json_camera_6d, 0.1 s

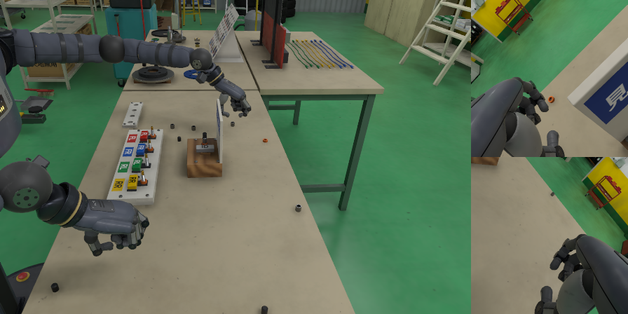R -211 168 660, 3 84 55, 87 -29 39, 15, tips 17 26 106, 17 68 108, 7 44 74, -10 40 66, -21 39 59. L -4 -135 1214, 2 85 52, -99 -4 11, 17, tips 17 -24 107, 17 -69 107, 6 -44 74, -10 -40 66, -22 -39 60. Base. Camera 621, 3 -85 -52
{"right": {"position": [-0.211, 0.168, 0.660], "rotation": [-0.486, -0.467, 0.739, 0.874, -0.286, 0.394], "gripper": 0.015, "thumb": [0.017, 0.026, 0.106], "index": [0.017, 0.068, 0.108], "middle": [0.007, 0.044, 0.074], "ring": [-0.010, 0.040, 0.066], "little": [-0.021, 0.039, 0.059]}, "left": {"position": [-0.004, -0.135, 1.214], "rotation": [-0.113, 0.521, -0.846, -0.993, -0.038, 0.109], "gripper": 0.017, "thumb": [0.017, -0.024, 0.107], "index": [0.017, -0.069, 0.107], "middle": [0.006, -0.044, 0.074], "ring": [-0.010, -0.040, 0.066], "little": [-0.022, -0.039, 0.060]}, "base": [0.000, 0.000, 0.000]}

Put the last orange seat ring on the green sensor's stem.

{"right": {"position": [-0.210, 0.168, 0.661], "rotation": [-0.486, -0.467, 0.739, 0.874, -0.284, 0.395], "gripper": 0.014, "thumb": [0.017, 0.025, 0.107], "index": [0.018, 0.067, 0.108], "middle": [0.007, 0.043, 0.073], "ring": [-0.010, 0.040, 0.066], "little": [-0.021, 0.039, 0.059]}, "left": {"position": [-0.003, -0.134, 1.215], "rotation": [-0.113, 0.520, -0.847, -0.993, -0.039, 0.109], "gripper": 0.017, "thumb": [0.017, -0.024, 0.106], "index": [0.017, -0.069, 0.107], "middle": [0.006, -0.044, 0.074], "ring": [-0.010, -0.040, 0.066], "little": [-0.022, -0.040, 0.059]}, "base": [0.025, 0.000, 0.012]}
